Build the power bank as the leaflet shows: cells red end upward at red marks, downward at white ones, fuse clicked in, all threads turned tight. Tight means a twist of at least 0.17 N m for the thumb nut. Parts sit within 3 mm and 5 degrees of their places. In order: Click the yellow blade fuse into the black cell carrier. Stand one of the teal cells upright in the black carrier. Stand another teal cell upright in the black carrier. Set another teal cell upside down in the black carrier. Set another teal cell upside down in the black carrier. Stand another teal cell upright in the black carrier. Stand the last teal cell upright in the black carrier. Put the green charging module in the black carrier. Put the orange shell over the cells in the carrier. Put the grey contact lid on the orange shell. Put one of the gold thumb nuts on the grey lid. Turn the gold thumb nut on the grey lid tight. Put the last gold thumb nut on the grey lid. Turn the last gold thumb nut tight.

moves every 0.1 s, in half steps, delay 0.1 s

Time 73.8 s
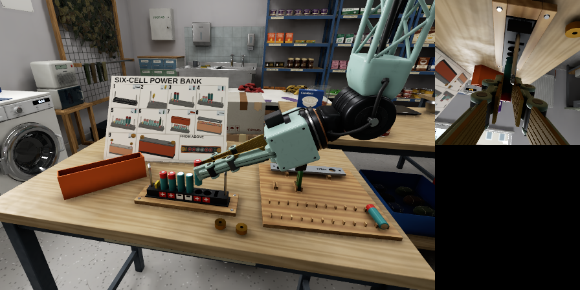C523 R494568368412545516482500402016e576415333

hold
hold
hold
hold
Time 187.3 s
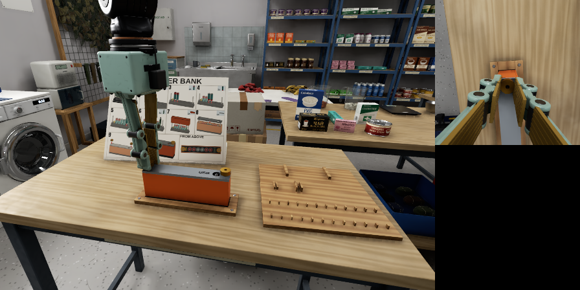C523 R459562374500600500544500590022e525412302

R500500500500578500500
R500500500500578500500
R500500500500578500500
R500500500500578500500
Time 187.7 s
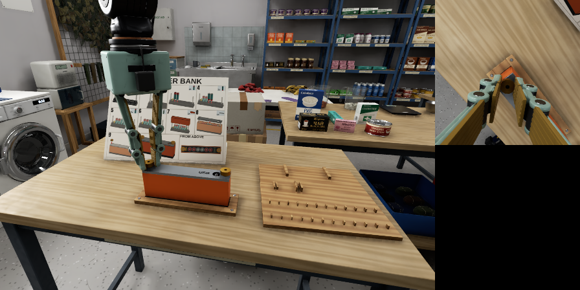C523 R459562374500600500591500541022e525412302

R500500500500578500500
R500500500500576500500
R500500500500578500500
R500500500500578500500
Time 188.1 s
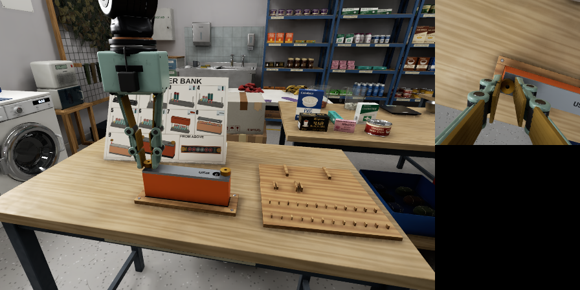C523 R459562374500600500600500490022e525412302

R500500500500578500500
R500500500500578500500
R500500500500578500500
R500500500500578500500
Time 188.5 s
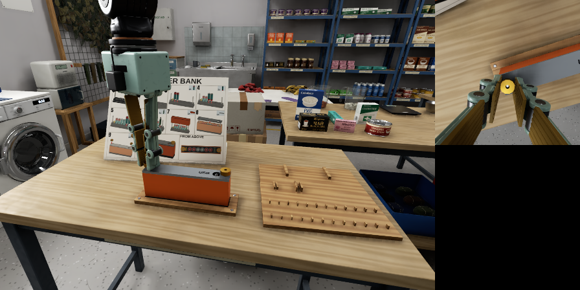C523 R459562374500600500576500435022e525412302

R500500500500578500500
R500500500500578500500
R500500500500578500500
R500500500500578500500
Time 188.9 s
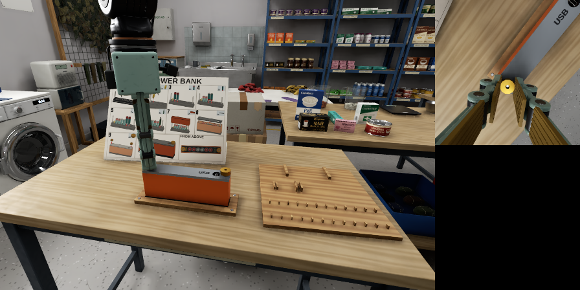C523 R459562374500600500518500402022e525412302

R500500500500576500500
R500500500500576500500
R500500500500578500500
R500500500500564500500
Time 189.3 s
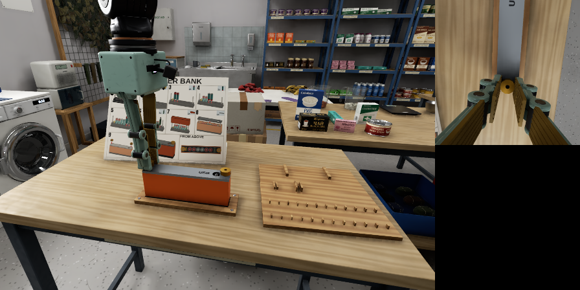C523 R459562374500600500466500406022e525412302

R500500500500532500500
hold
hold
R500500500500500500510
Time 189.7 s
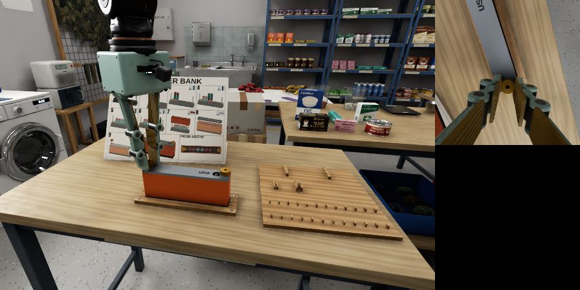C523 R459562374500600500440500420022e525412302

R500500500500500500509
hold
hold
R500500500500496500500
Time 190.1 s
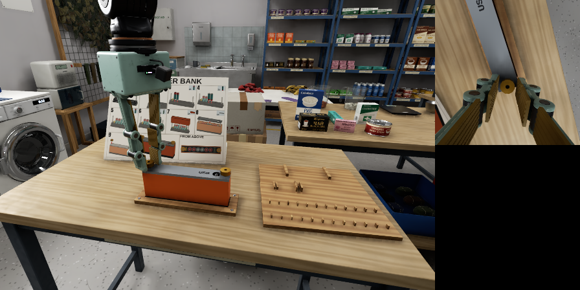C523 R459562374500600500440500420031e525412302

R500500500500470500500
R500500500500438500500
R500500500500424500500
R500500500500422500500
